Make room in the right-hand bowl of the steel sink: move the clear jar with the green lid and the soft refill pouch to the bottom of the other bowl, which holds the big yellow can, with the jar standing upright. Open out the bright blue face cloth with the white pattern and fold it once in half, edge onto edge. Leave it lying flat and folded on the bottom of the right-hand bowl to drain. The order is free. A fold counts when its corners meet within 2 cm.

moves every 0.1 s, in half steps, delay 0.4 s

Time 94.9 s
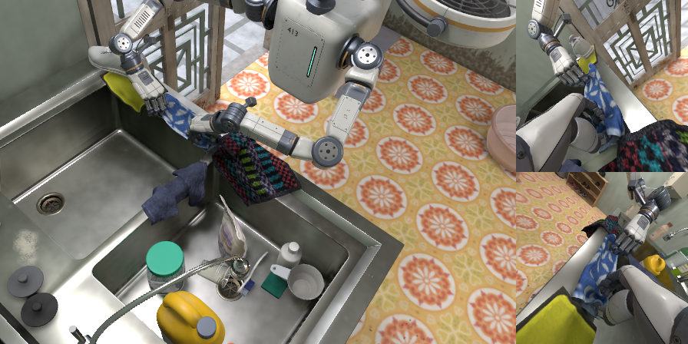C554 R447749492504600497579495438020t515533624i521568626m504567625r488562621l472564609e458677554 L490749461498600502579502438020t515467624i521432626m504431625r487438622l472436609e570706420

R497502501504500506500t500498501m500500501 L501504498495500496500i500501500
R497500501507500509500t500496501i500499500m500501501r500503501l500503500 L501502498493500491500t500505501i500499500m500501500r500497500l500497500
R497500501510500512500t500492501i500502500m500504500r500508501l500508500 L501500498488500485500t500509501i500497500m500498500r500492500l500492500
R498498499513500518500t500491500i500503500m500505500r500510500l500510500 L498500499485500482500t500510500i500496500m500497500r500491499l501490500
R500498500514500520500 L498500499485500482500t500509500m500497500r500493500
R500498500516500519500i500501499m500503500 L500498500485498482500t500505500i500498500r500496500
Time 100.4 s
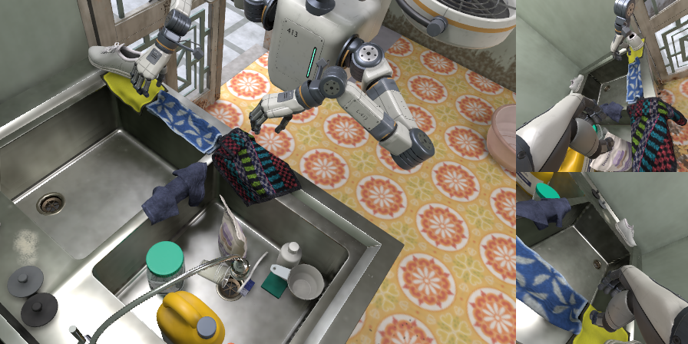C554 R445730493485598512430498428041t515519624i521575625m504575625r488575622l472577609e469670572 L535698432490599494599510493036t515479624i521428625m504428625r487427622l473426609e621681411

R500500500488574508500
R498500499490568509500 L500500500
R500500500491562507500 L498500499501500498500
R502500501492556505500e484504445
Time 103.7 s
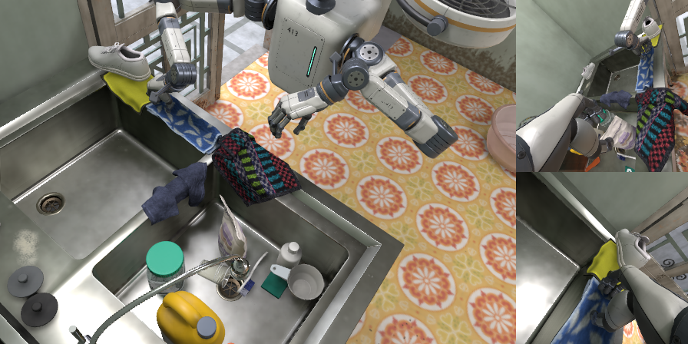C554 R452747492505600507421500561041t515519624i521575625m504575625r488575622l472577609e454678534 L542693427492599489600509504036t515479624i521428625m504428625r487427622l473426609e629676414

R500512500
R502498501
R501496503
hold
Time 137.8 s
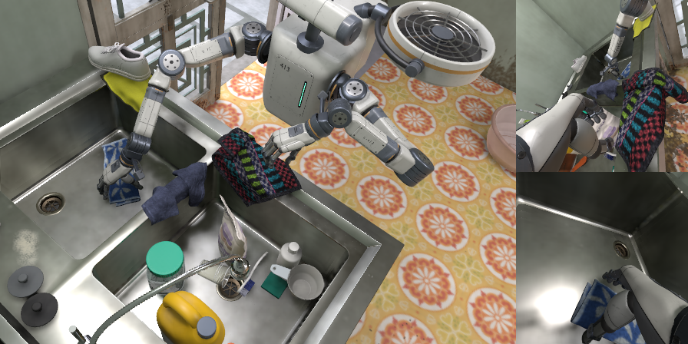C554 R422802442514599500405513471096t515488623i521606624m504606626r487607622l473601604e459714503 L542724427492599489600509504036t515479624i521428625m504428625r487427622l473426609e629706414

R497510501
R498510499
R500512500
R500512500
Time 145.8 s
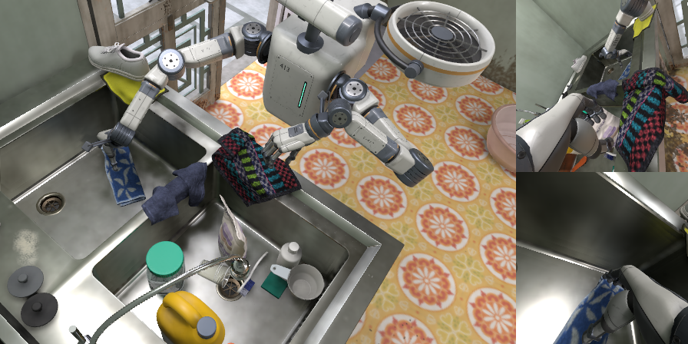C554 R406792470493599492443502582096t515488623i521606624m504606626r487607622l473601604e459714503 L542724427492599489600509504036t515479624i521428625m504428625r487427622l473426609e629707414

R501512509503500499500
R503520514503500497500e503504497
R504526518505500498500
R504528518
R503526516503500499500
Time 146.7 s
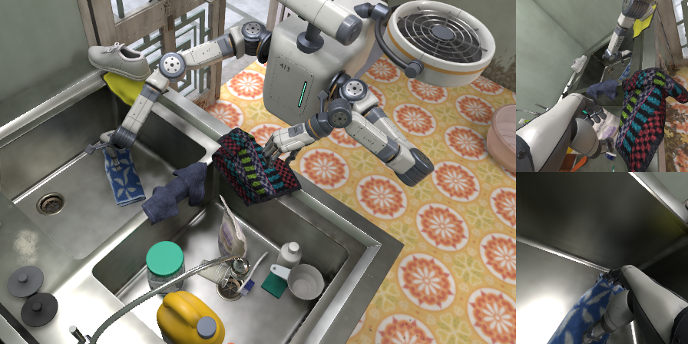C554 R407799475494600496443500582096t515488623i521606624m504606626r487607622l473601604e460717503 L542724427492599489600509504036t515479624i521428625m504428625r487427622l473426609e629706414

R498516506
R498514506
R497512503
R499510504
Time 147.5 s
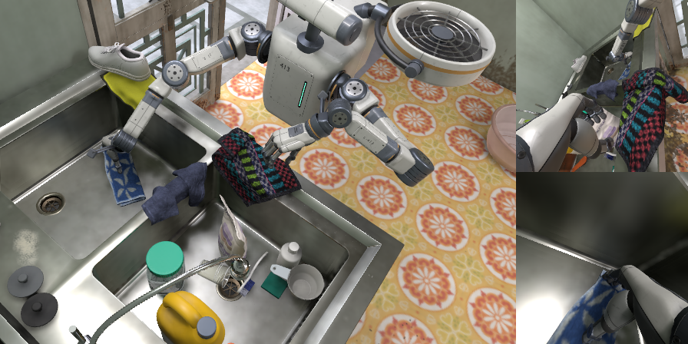C554 R406806477495600497443500582096t515488623i521606624m504606626r487607622l473601604e462723502 L542724427492599489600509504036t515479624i521428625m504428625r487427622l473426609e629706414

hold
R501494498
R501486498i501500500
R501478498
R501474496
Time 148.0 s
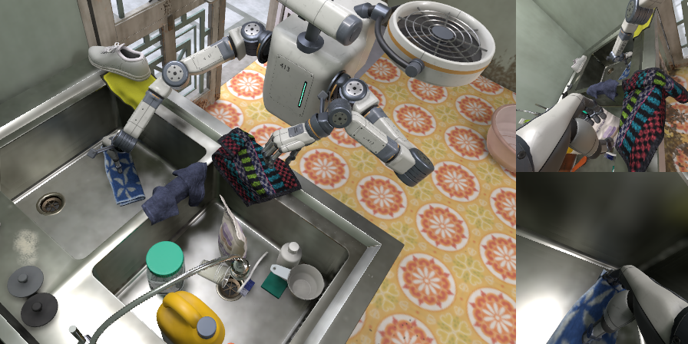C554 R406806478495600497443500582096t515488623i521606624m504606626r487607622l473601604e462723502 L542724427492599489600509504036t515479624i521428625m504428625r487427622l473426609e629706414

R504478489
R508486479497498501500i499500500
R510494474
R509500476
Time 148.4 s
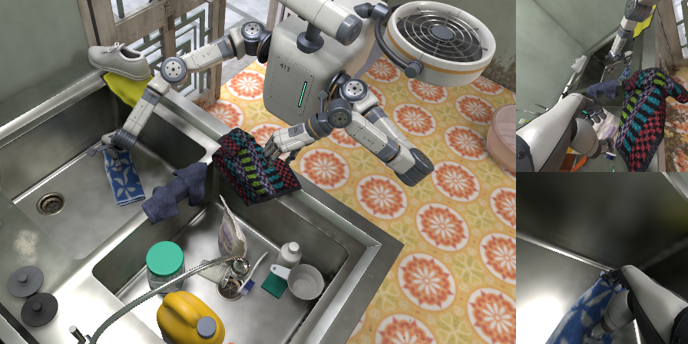C554 R406802477495600497443499582096t515488623i522605624m504606626r487607622l473601604e460719504 L542724427492599489600509504036t515479624i521428625m504428625r487427622l473426609e629706414

R506510483500498500500i500501500
R502516494
R501518498
R499518502
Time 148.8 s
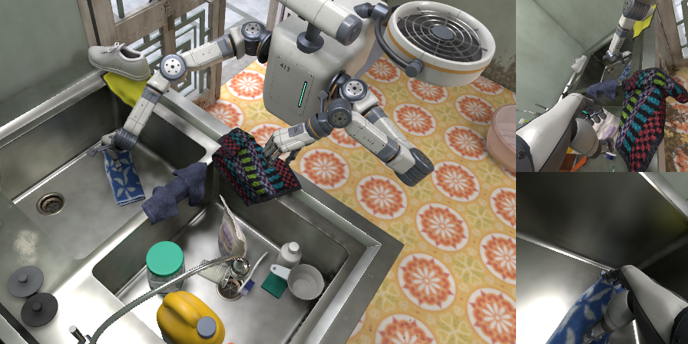C554 R408800472494600496443500582096t515488623i521605624m504606626r487607622l473601604e461719501 L542724427492599489600509504036t515479624i521428625m504428625r487427622l473426609e629706414

R499518504
R498514506
R497508507
R495504509
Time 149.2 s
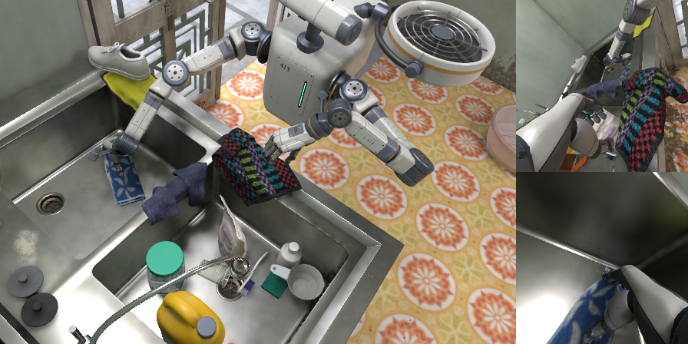C554 R408804472494600496442500581096t515488623i521604625m504606626r487607622l473601604e463722499 L542724427492599489600509504036t515479624i521428625m504428625r487427622l473426609e629706414

R494502511
R496502511
R496500511
R497500509
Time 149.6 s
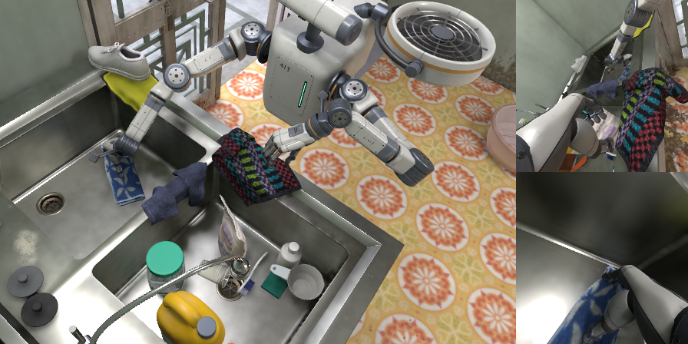C554 R408806473494600496442500581096t515488623i521604625m504606626r487607622l473601604e464723500 L542724427492599489600509504036t515479624i521428625m504428625r487427622l473426609e629706414

R497500507
R498500506
R499500504
hold
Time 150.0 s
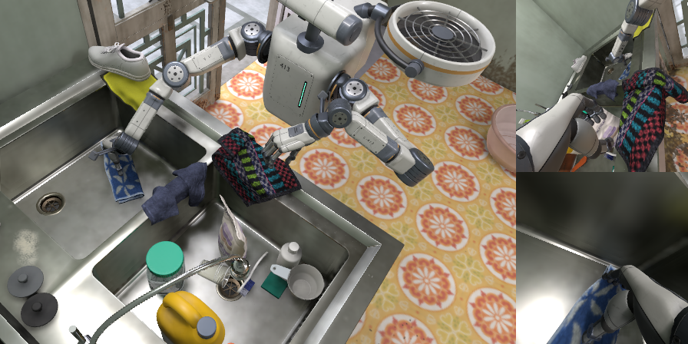C554 R407806476494600496442500581096t515488623i521604625m504606626r487607622l473601604e462723502 L542724427492599489600509504036t515479624i521428625m504428625r487427622l473426609e629706414

hold
Rm500501499
R501502498501500503500
R501504498503500503500
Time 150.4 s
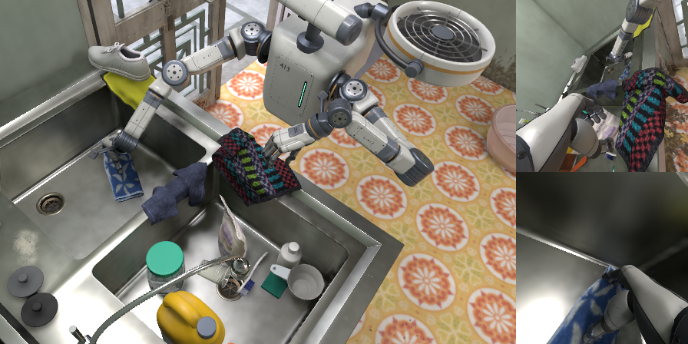C554 R406806476494600496442500581096t515488623i521604625m504606626r487607622l473601604e462723502 L542724427492599489600509504036t515479624i521428625m504428625r487427622l473426609e629706414

R503504497
R507502494502500501500m500500501
R508502490
R508502490t500499500
R511500489
R511500489m500499500
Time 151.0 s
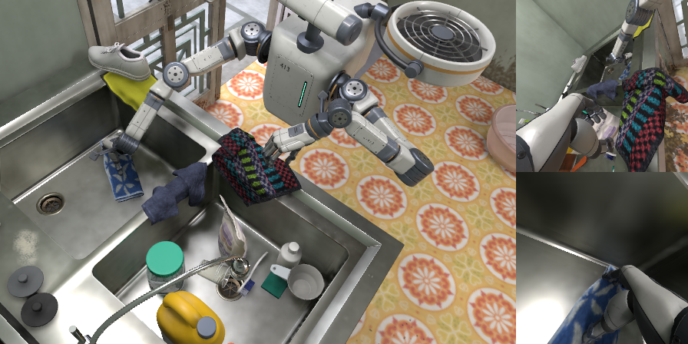C554 R407807476492600497442498581096t515488623i521604625m504607625r487607622l473601604e463724501 L542724427492599489600509504036t515479624i521428625m504428625r487427622l473426609e629706414

R510500491
R510502491
R508500490t499499500
R509500488
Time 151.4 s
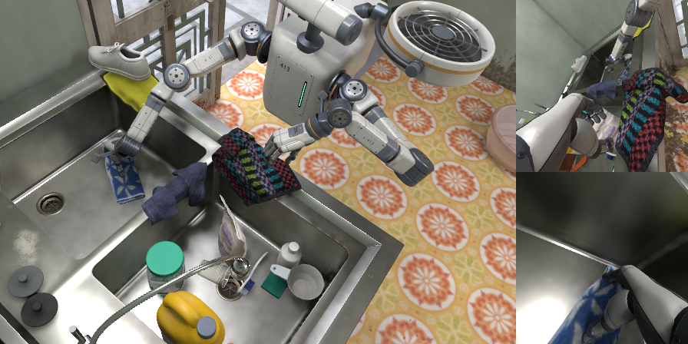C554 R409807474492600497442498581096t515488623i521604625m504607626r487607622l473601604e464724500 L542724427492599489600509504036t515479624i521428625m504428625r487427622l473426609e629706414

R509500488
R507502492
R506502496
hold
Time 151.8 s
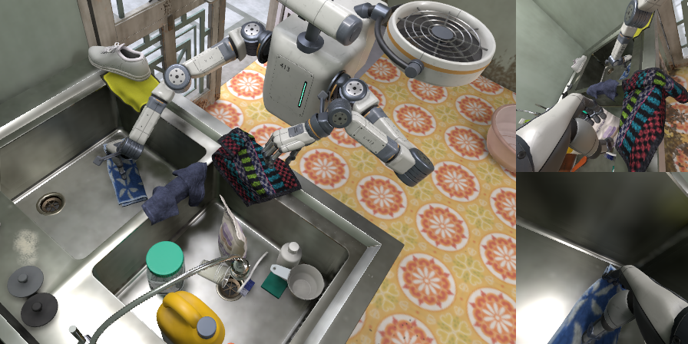C554 R411807472492600498442497581096t515488623i521604625m504606626r487607622l473601604e464724498 L542724427492599489600509504036t515479624i521428625m504428625r487427622l473426609e629706414

hold
Rt500501500
Rm500500499
R500500500
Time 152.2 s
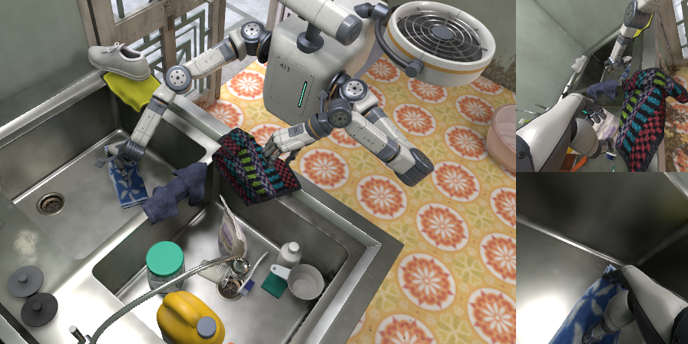C554 R412807470492600497442498581096t515487623i521604625m504606626r487607622l473601604e465724498 L542724427492599489600509504036t515479624i521428625m504428625r487427622l473426609e629706414

R500496500t501500500
R500492500e496488499
R497484501m500500501e491480501
R498476499
R500464500496500500500
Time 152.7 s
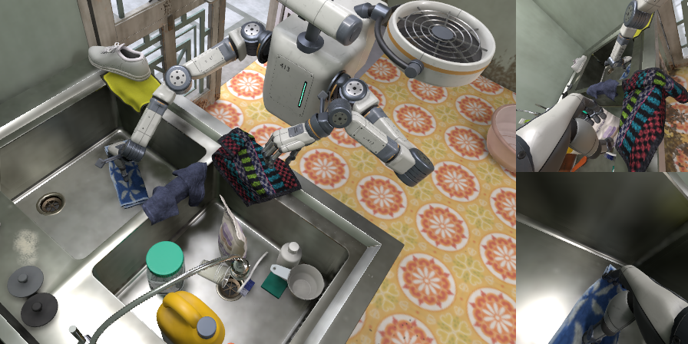C554 R412807470492600497442498581096t515488623i521604625m504606625r487607622l473601604e464724498 L542724427492599489600509504036t515479624i521428625m504428625r487427622l473426609e629706414

R500454500494500500500
R497448501494500500500
R496446500496500500500
R490444498496498500500
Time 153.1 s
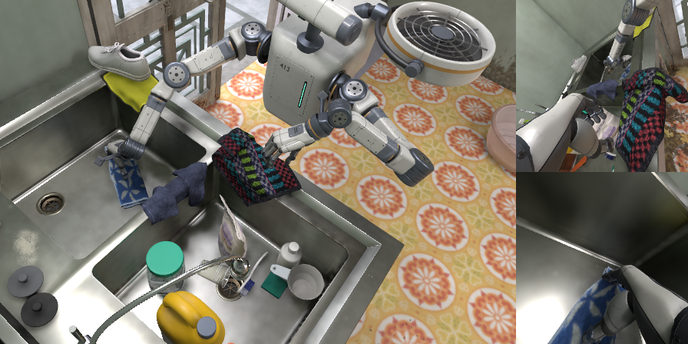C554 R412803470492600497442498581096t516488623i521604625m504607625r487607622l473601604e461718500 L542724427492599489600509504036t515479624i521428625m504428625r487427622l473426609e629707414

R486440497496496500500
R484440496495496502500
R482442496495498502500
R487454495496498500500e496472511
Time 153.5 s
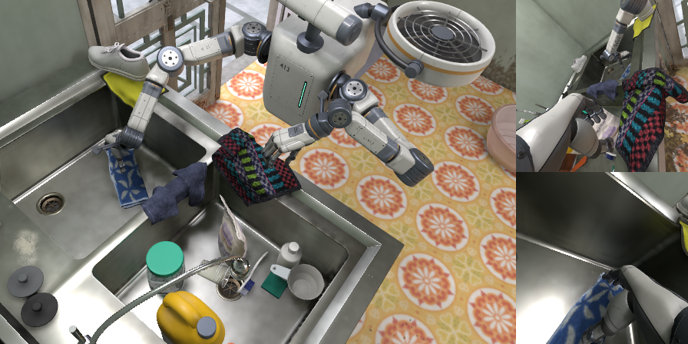C554 R412791470492599493442501581096t516488623i521604625m504606626r487607622l473602604e457709507 L542724427492599489600509504036t515479624i521428625m504428625r487427622l473426609e629707414

R493468497
R496484499
hold
hold
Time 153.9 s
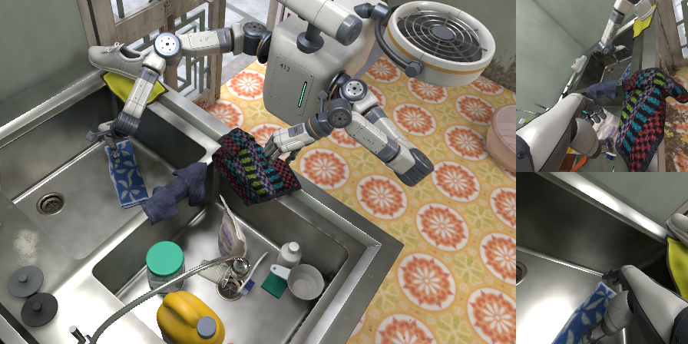C554 R408778469491599488440504580096t516488623i521604625m504606626r487607622l473602604e455703510 L542724427492599489600509504036t515479624i521428625m504428625r487427622l473426609e629706414

hold
hold
hold
hold
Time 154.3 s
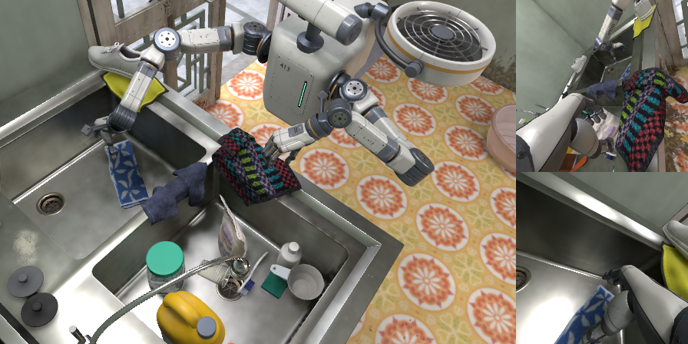C554 R407775468491599488439504579096t516488623i521604625m504606626r487607622l473602603e455702511 L542724427492599489600509504036t515479624i521428625m504428625r487427622l473426609e629706414

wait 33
R503486499496496499500
R508468496494492498500
R516444491489488494500
R524422488486484491500
R528410487485482490500
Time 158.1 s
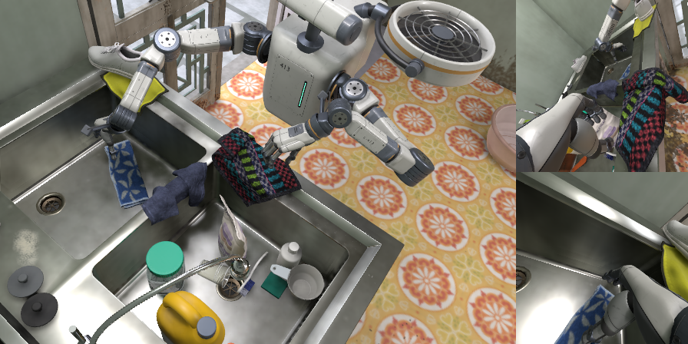C554 R408774468491599487438505579096t516488623i521604625m504606626r487607622l473603603e455701512 L542724427492599489600509504036t515479624i521428625m504428625r487427622l473426609e629706414

R532406484485482488500e501458543
R537408480486480486500e503460531
R543412477487480484500e505466525
R543420477487482484500
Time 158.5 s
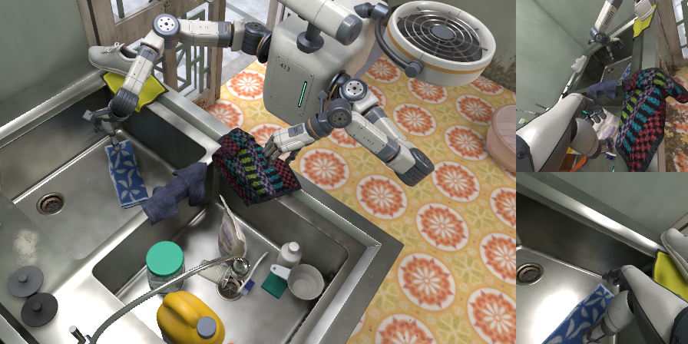C554 R412759465498597477431515570096t516488623i521604625m504606626r487607622l473603603e454694521 L542724427492599489600509504036t515479624i521428625m504428625r487427622l473426609e629706414

R540428479488484485500
R532446482492488488500
R522464487495492492500
R511484493
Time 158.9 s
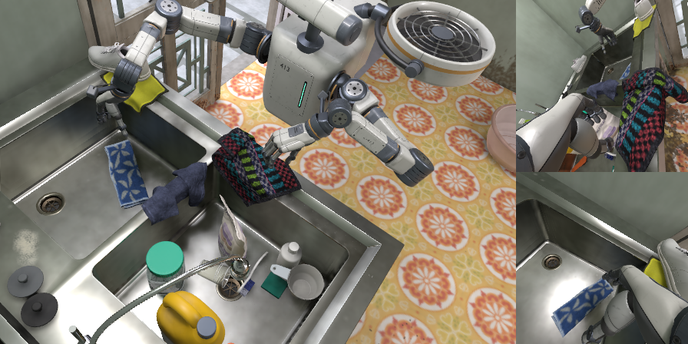C554 R422739461513594468424530558096t516488623i521604625m504606626r487607622l473603603e455686527 L542724427492599489600509504036t515479624i521428625m504428625r487427622l473426609e629707414

R503494499500498500500
hold
hold
hold
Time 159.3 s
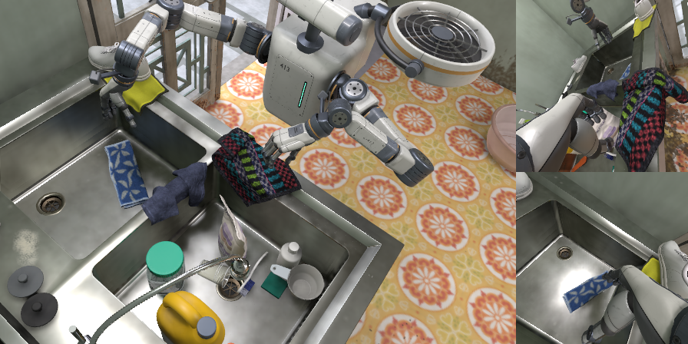C554 R427730458521591465423537551096t516488623i521604625m504606626r487607622l473603603e455684527 L542724427492599489600509504036t515479624i521428625m504428625r487427622l473426609e629707414

hold
hold
hold
hold
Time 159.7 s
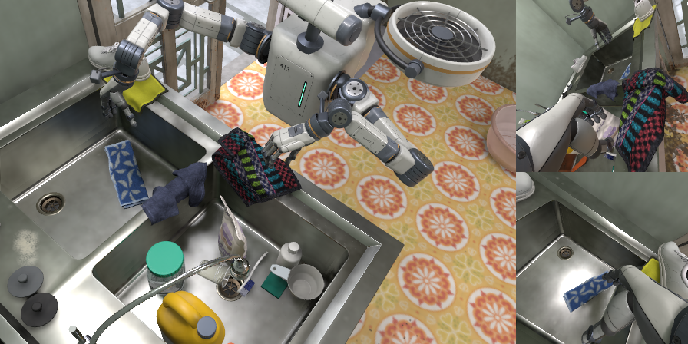C554 R427730458520591465422537551096t516488623i521604625m504606626r487607622l473603603e455684527 L542724427492599489600509504036t515479624i521428625m504428625r487427622l473426609e629707414

hold
hold
hold
hold
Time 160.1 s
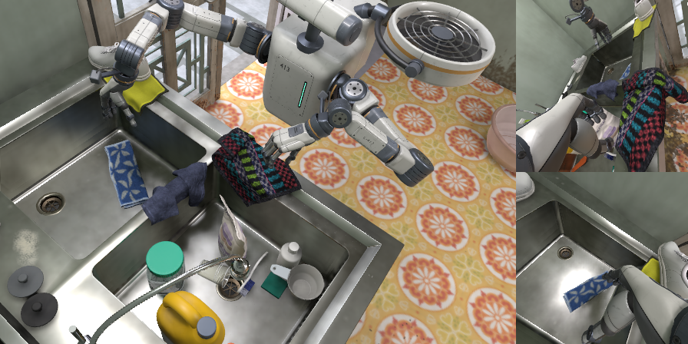C554 R427730458520591465422537551096t516488623i521604625m504606626r487607622l473603603e455684527 L542724427492599489600509504036t515479624i521428625m504428625r487427622l473426609e629707414

hold
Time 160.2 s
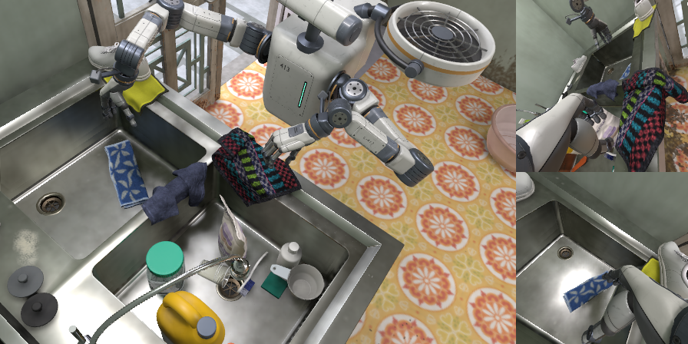C554 R427730458520591465422537551096t516488623i521604625m504606626r487607622l473603603e455684527 L542724427492599489600509504036t515479624i521428625m504428625r487427622l473426609e629707414

hold
hold
hold
hold
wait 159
done
